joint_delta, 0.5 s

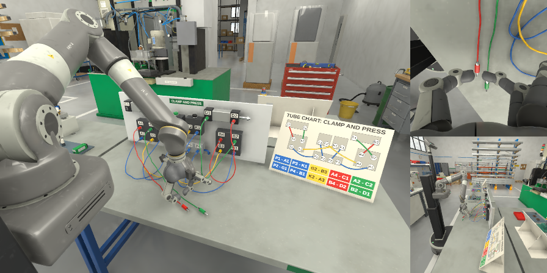R joints -23 65 -49 132 -67 -50 122, 392 -159 836, 3 -2 -100, 84 -54 4, 14, tips 0 -20 158, 30 125 157, 0 17 160, -30 122 159. Torso joints 875. Base. Camera -166 -378 1392, 87 19 -45, 21 -98 -2

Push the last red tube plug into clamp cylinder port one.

R516558546466570506460500t500500499i500501500m500500500r500503497 B500500500
